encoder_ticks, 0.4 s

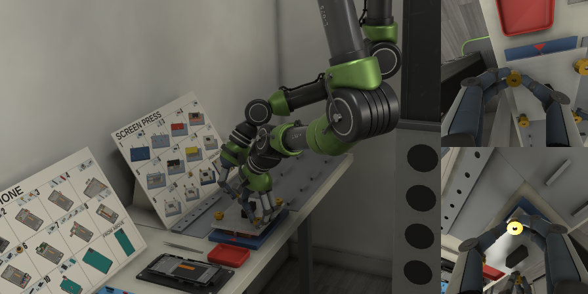R joints -32 -8 84 15 -38 158, 393 -5 865, -1 0 -100, -70 -72 1, 16, tips 0 -18 144, 12 14 145, -12 15 146. L joints -34 -30 100 -22 -34 -147, 278 118 867, 0 1 -100, 96 -27 -1, 16, tips 0 18 145, 12 -15 146, -12 -15 146. Torso joints 843. Base. Camera -354 1346 1599, 47 -80 -36, -87 -48 -8
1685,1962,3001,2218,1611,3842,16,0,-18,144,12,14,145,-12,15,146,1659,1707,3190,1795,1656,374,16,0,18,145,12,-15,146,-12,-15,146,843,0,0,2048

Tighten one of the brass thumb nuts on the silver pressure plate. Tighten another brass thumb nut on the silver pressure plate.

1716,1972,2990,2368,1545,3576,23,0,-21,145,12,18,146,-12,20,146,1599,1719,3182,1641,1553,669,24,0,23,145,12,-19,146,-12,-19,146,843,0,0,2048
